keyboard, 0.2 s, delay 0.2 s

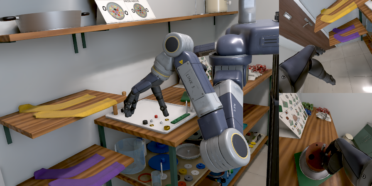R 355 406 1716, -12 94 33, 88 -5 47, 0, tips 18 35 106, 19 54 108, 6 45 65, -11 42 57, -22 41 52. L 0 285 773, 0 100 0, 93 0 -36, 96, tips 15 12 123, 21 -106 124, 4 -106 125, -13 -107 122, -28 -104 102. Base. Camera 567, -3 27 96, 100 9 0

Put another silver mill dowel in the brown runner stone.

R> f6
